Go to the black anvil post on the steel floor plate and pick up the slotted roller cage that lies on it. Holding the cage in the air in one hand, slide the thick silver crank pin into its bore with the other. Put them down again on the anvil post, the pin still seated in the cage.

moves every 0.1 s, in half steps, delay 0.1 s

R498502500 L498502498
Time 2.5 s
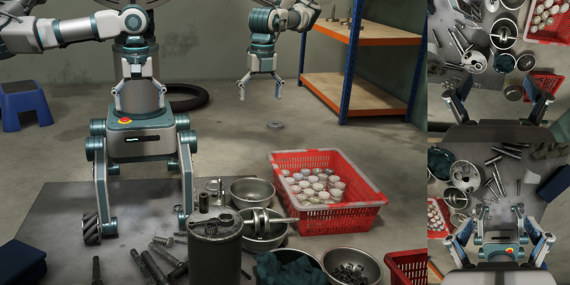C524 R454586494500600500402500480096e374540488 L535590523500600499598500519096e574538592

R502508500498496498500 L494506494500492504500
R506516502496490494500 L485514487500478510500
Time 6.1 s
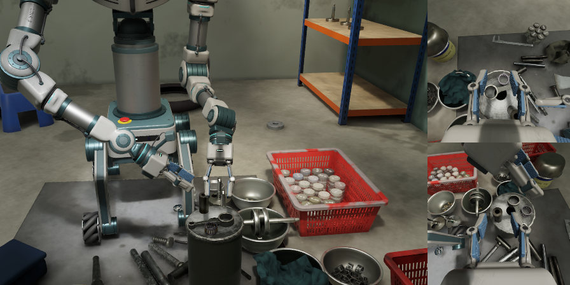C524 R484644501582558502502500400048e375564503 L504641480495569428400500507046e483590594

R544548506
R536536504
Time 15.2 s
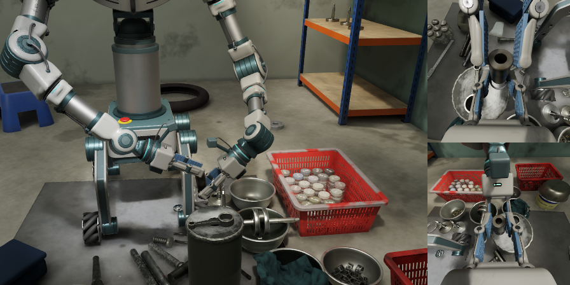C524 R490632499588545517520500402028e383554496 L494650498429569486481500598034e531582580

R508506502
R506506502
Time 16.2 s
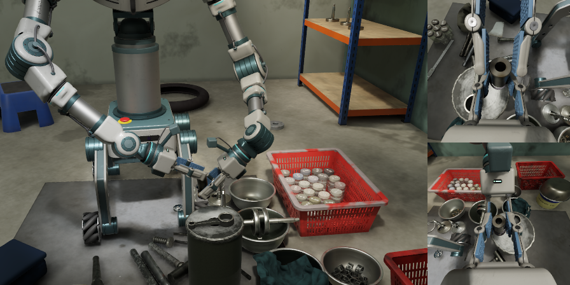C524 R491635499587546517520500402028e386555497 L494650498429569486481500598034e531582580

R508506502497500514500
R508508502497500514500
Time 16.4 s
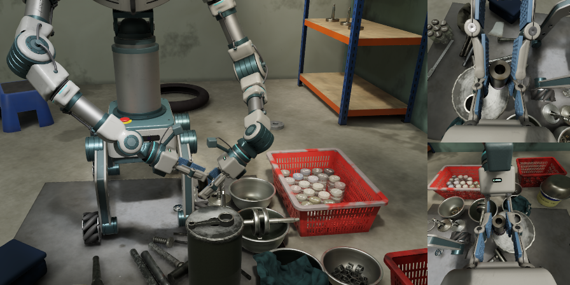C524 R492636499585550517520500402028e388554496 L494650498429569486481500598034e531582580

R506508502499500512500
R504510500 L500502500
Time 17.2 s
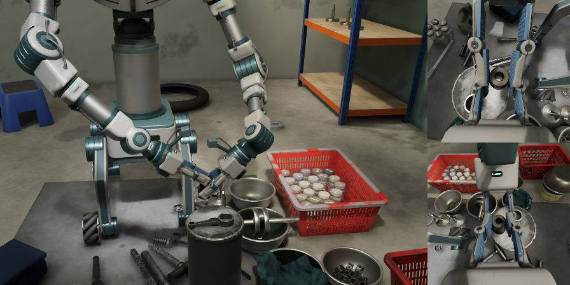C524 R493639500580557516520500402028e393552495 L494650498429569486481500598034e531582580

hold
R500506500 L498506500
R500520500 L498522500
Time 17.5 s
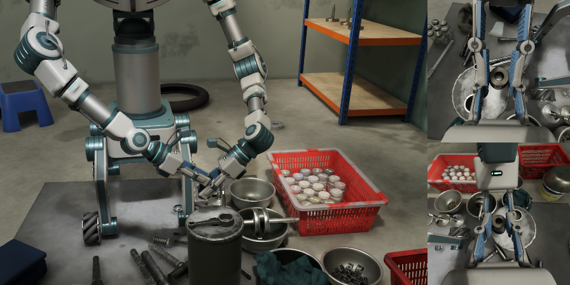C524 R493639500580557516520500402028e393552495 L494650498429569486481500598034e531582580

R498536500 L498538500
R500548500 L500550500
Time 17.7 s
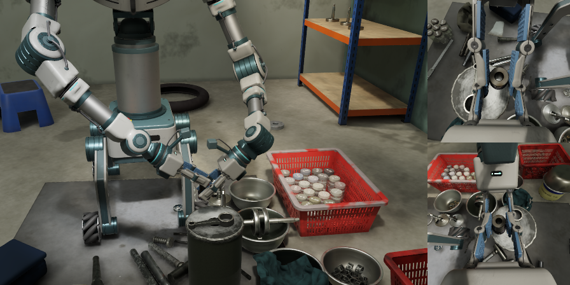C524 R493641499580557516520500402028e394553496 L494652498429569486481500598034e530583579

R500550500 L500552500500500498500
R500540500500502500500 L500542500
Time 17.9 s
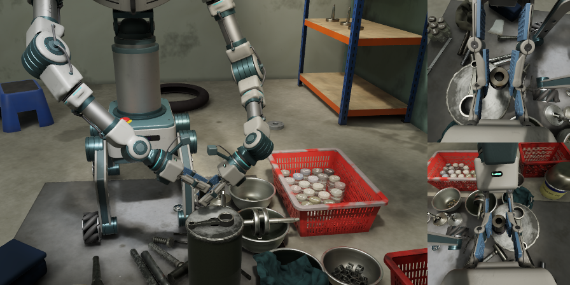C524 R493646499580557516520500402028e397556499 L494657498429569486481500598034e528583577

R498528500 L500528500
R498518500 L500520500
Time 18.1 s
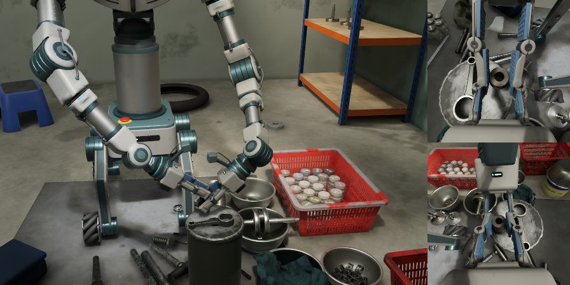C524 R493651500581557516520500402028e399559502 L494662498429569486481500598034e526584574

R498512500 L500514500
R500506500
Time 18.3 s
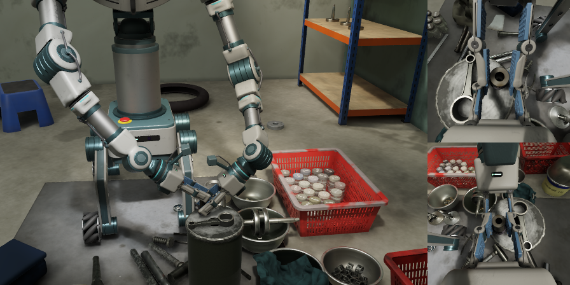C524 R493653500581557516519500402028e400560504 L494664498429569486481500598034e525584573

hold
hold
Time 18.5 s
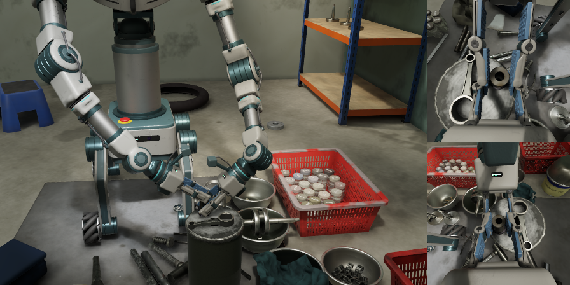C524 R493653500581557516519500402028e401561504 L494664498429569486481500598035e525584572

R500502500 L500502500
hold
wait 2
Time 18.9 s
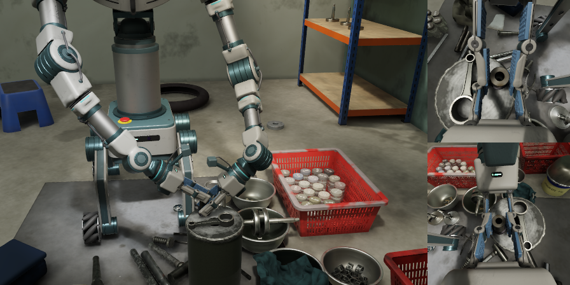C524 R493653500580557516519500402028e401561504 L494664498429569486481500598034e525584572

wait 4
R500502500500500500512 L500502500500500500512
hold
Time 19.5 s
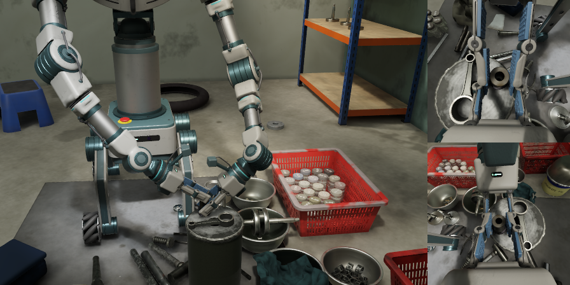C524 R493653500580557516519500402028e401561504 L494664498429569486481500598034e525584573

hold
hold
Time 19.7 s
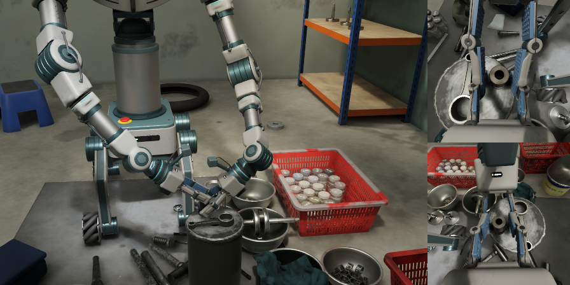C524 R493653500580557516519500402040e401561504 L494664498429569486481500598047e525584573

hold
R490498498 L506492502
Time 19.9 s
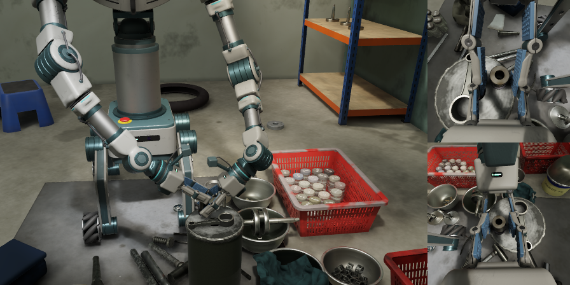C524 R493653500580557516519500402040e401561504 L494664498429569486481500598047e525584572

R480492497 L514480503
R468482493 L526464507
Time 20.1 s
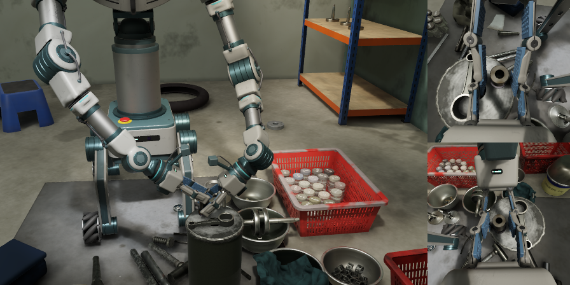C524 R492653499580557516519500402040e400560504 L495663498429569486481500598047e525584573

R458472492500498500509 L536448508500500500504
R445464488 L542434508
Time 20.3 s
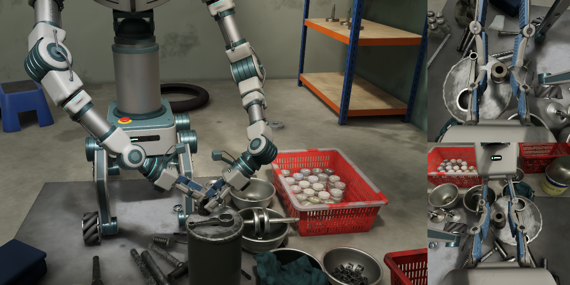C524 R488650499580558515519500402040e396559501 L499658499429569486481500598047e528583576

R437460489502500498517 L542426508500500500510
R437460489 L538424510
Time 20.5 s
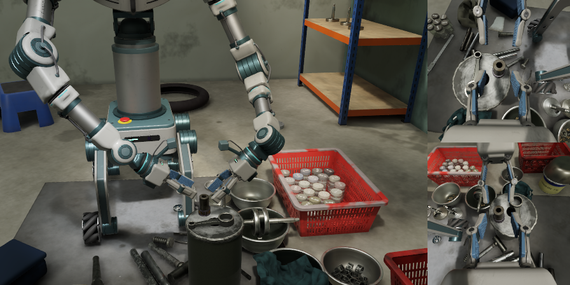C524 R482646497580558516519500402052e388555497 L504651500430570486481501598053e533581579

R441462488500500500505 L536424508502502500504
R454470490500498500500 L530438507
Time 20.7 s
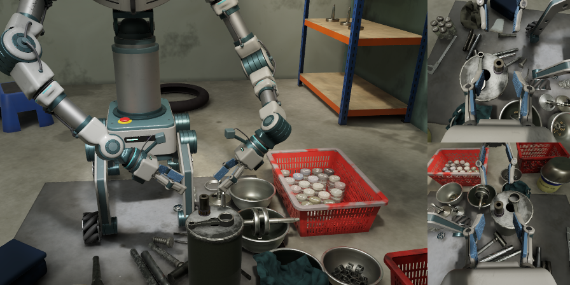C524 R475641496581557515519500402060e380552494 L508642501430570486481501598060e537579583

R466478493 L520454505
R480490497 L510476504500500502500
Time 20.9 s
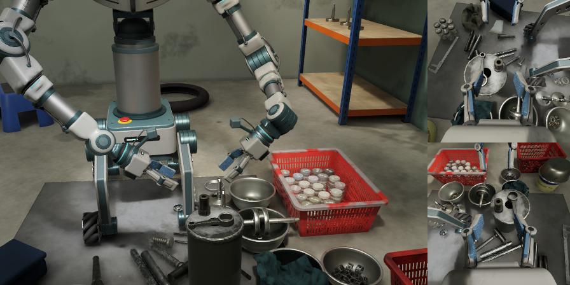C524 R471638495580557516519500402062e374548492 L511636501430570486481500598062e541577585

hold
hold
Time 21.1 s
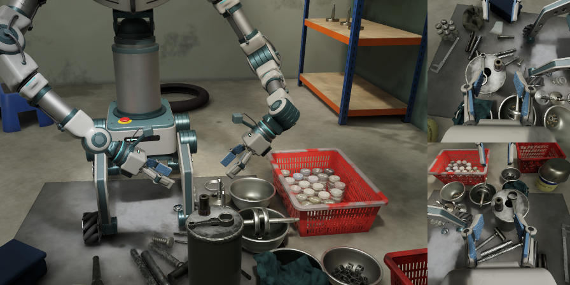C524 R469636495580557516519500402062e372547492 L512633502430570486481500598062e543576586

hold
hold
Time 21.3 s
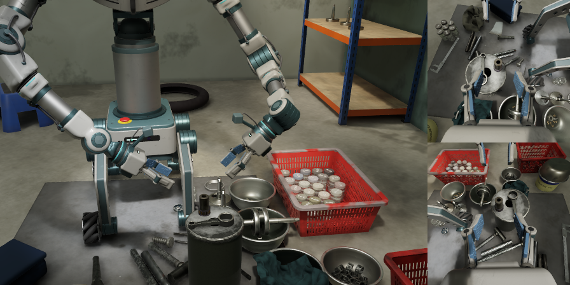C524 R469637495580557516519501402062e372547492 L512634502430570486481500598062e543576586

hold
hold
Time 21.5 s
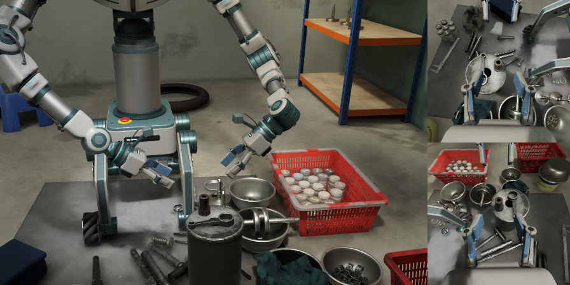C524 R469637495580557516519501402062e372547492 L512633502429570486481500598062e543576586

hold
hold
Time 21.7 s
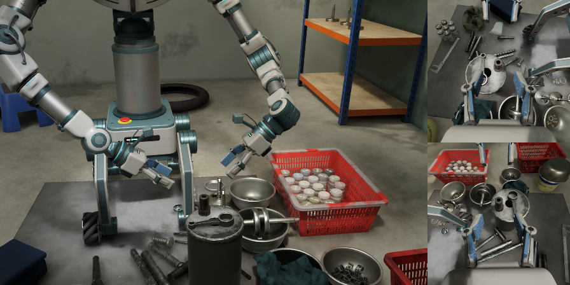C524 R469637495580557516519501402062e372547492 L512633502429570486481500598062e543576586

hold
hold
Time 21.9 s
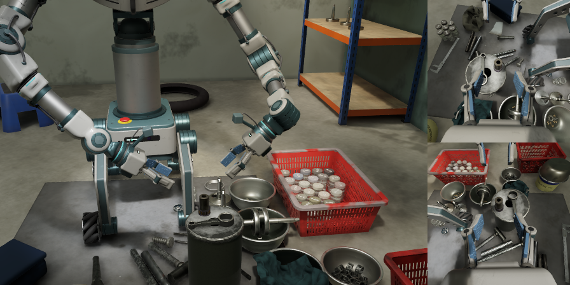C524 R469637495580557516519501402062e372547492 L512633502429570486481500598062e543576586

done
